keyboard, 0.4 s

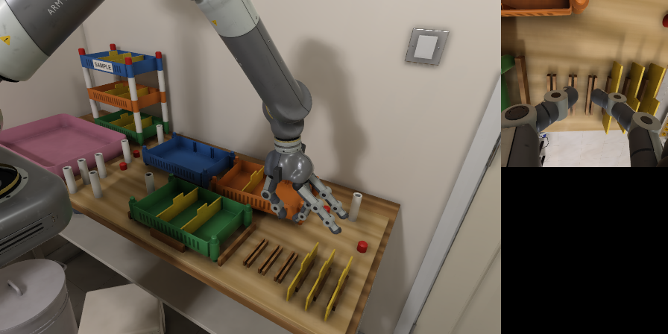R 111 489 628, 10 99 -5, 86 -12 -50, 16, tips 0 -21 176, 30 124 157, 0 18 178, -30 125 157. Camera 1422, 1 50 87, 100 -3 0

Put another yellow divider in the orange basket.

> d24 f10 s73 e1
